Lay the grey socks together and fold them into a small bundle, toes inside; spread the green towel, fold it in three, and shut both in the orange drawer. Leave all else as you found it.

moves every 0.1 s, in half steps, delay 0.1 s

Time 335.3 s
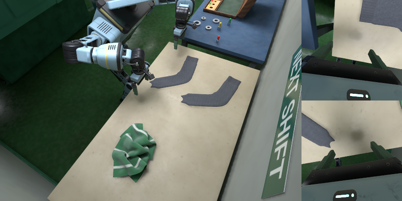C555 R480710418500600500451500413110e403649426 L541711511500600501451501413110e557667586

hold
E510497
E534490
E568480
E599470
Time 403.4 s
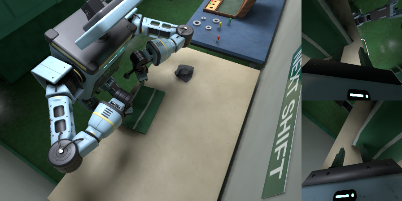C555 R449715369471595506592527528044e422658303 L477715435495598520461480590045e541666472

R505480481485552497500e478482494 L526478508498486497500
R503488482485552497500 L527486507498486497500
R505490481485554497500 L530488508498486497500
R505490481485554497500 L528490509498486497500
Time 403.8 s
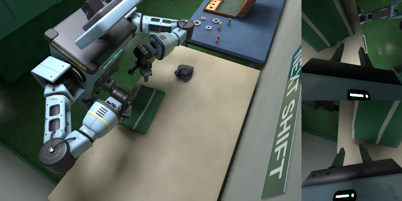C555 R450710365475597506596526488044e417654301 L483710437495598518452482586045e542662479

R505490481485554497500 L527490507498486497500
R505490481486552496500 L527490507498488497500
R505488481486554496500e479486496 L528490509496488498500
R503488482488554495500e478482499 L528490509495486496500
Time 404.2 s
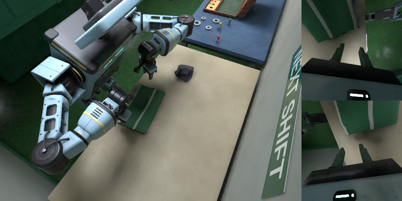C555 R451708361479598504584520449044e413652301 L489708439495599516444485581045e543660486

R503490482488554495500 L528490509495486496500
R505490481488554495500 L527488507496486498500
R505490481490554494500 L527490507496486498500
R505488481490554494500 L527490507498486497500
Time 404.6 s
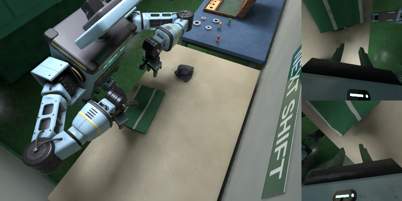C555 R452706357484599503557512419044e408649300 L495706440496599512435488575045e544658495

R505490481491554496500 L528490509498486497500
R505490481493554495500 L528490509496486498500
R505490481493554495500 L528490509494488497500
R503490482493556495500e477488497 L527490507495488496500
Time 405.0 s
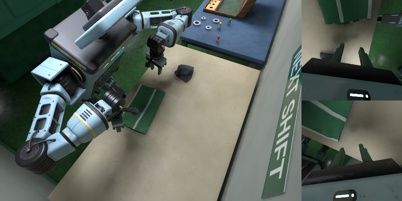C555 R453703353489599502520504402044e403648299 L501704442497600509427492568045e543657502

R503490482493556495500 L527490507495486496500
R503490482494554494500 L527490507496486498500
R505490481496554493500 L528488509495486499500
R505490481496556493500 L527490510495486499500
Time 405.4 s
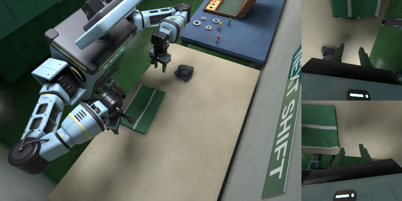C555 R454701349493600501479499402044e399647299 L507702444499600505421496561045e542656509

R505490481496556493500 L526490508496486498500e493490532
R505490481496554493500 L527490507496486498500e492490526
R503492482497550495500 L526490508496488498500e491490524
R503494489498532497500 L516494504e496498516
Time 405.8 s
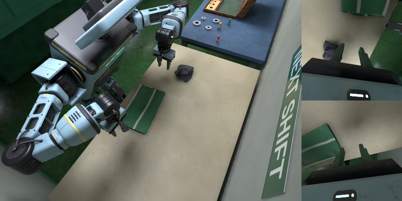C555 R455699345498600500441499419044e394647299 L513699446500600502415499552045e540654516

Le499498505
R500500500
L500500500
hold
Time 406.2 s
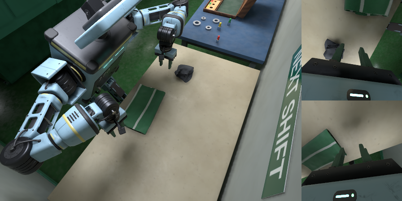C555 R455699344499600499434499425044e393646299 L514699446500600501414500551045e539653518

R500500500500500500500 L500500500500498500500
L500500500 B498500500
B490500500
B480500500
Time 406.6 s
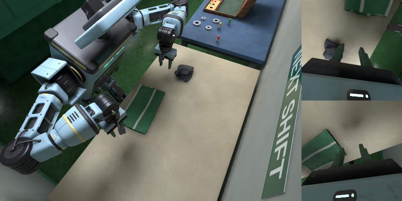C555 R455699344499600499434499425044e393646300 L514699446500600501414499550045e539653518

B469500500
B459500500
B451500500
B444500500
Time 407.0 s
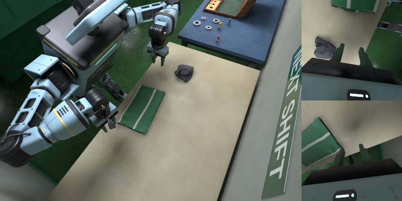C555 R442699352499600499434499425044e382646306 L501699453500600501414499550045e529653524

B438500500
B434500501
B432500501
B432500500
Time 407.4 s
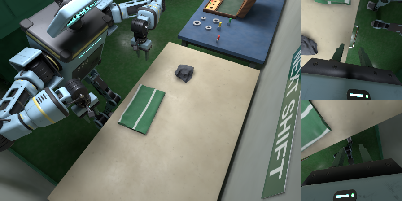C555 R419699365499600499434499425044e360646319 L478699467500600501414500550045e506653537

B434500500
B437500500
B442500500
B448500500
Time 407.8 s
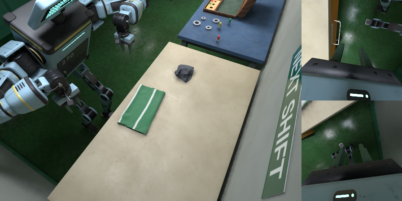C555 R394699380499600499434499425044e335646333 L453699481500600501414500550045e481653552

B455500500
B464500500
B474500500
B485500500
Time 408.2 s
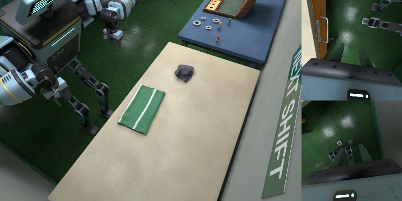C555 R378699389499600499434499425044e318646343 L437699491500600501414500550045e464653562

hold
hold
hold
hold
